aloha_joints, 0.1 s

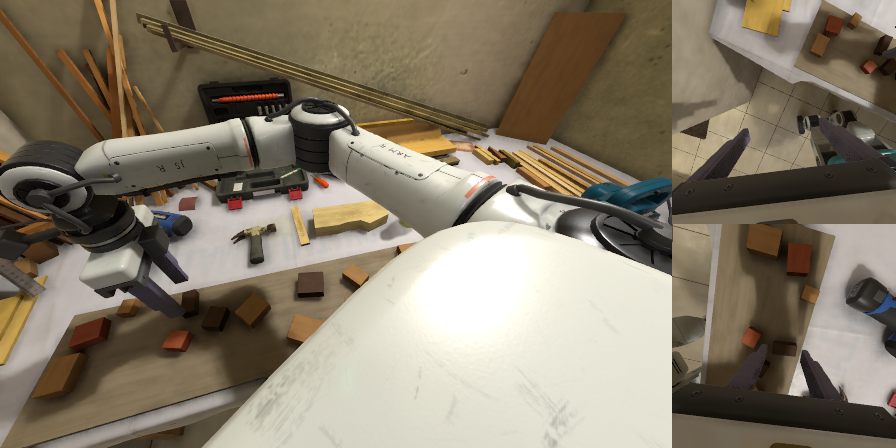R joints 90 10 -88 80 -90 92 6, 483 -3 67, 0 0 -100, 89 -45 0, 62. L joints 117 74 -85 120 113 -112 51, 330 330 225, 0 0 -100, 0 -100 0, 128. Torso joints 360. Base. Camera 125 -59 461, 48 -51 -71, -73 -68 0
[2.034, 1.290, -1.476, 2.099, 1.974, -1.956, 0.893, 1.00, 1.576, 0.178, -1.542, 1.391, -1.575, 1.601, 0.108, 0.48, 0.360, 0.000, 0.000, 0.000]

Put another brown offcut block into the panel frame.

[2.034, 1.290, -1.476, 2.099, 1.974, -1.956, 0.893, 1.00, 1.569, 0.182, -1.547, 1.394, -1.581, 1.594, 0.099, 0.48, 0.360, 0.000, 0.000, 0.000]
